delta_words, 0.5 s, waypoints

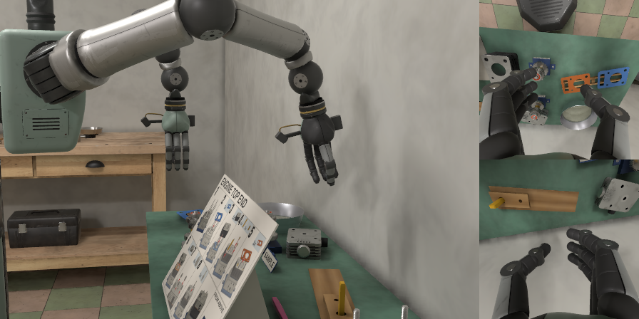R 206 246 1227, 26 96 7, -11 -4 99, 25, tips 0 -23 145, 23 21 147, 0 20 147, -23 21 147. L -177 266 1512, 1 100 1, -18 0 98, 69, tips 0 44 145, 23 -43 147, 0 -43 147, -23 -43 147. Base. Camera 512, 0 17 99, 100 -1 0

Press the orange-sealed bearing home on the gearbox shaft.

done
